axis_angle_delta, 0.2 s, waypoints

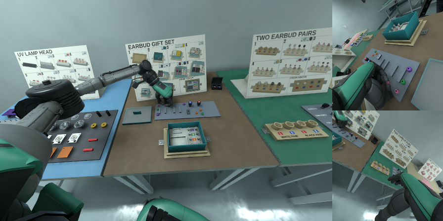R 302 -422 235, 0 0 -100, 98 21 0, 96, tips 15 -12 123, 21 106 124, 4 106 125, -13 107 122, -28 104 102. L 567 224 2, 0 -1 -100, 11 99 -1, 0, tips 17 -35 106, 19 -56 108, 7 -43 71, -10 -40 63, -21 -40 57. Base. Camera 170 32 425, 62 30 -72, 36 -93 -8

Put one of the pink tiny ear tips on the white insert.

right thumb: 0.0 0.0 0.0; index: 0.0 0.0 0.0; middle: 0.0 0.0 0.0; ring: 0.0 0.0 0.0; little: 0.0 0.0 0.0
left position: 0.0 0.0 1.1; thumb: 0.0 -0.1 0.0; index: 0.0 0.0 -0.1; middle: 0.0 0.0 0.0; ring: 0.0 0.0 0.0; little: 0.0 0.0 0.0
base: 0.0 0.0 0.0
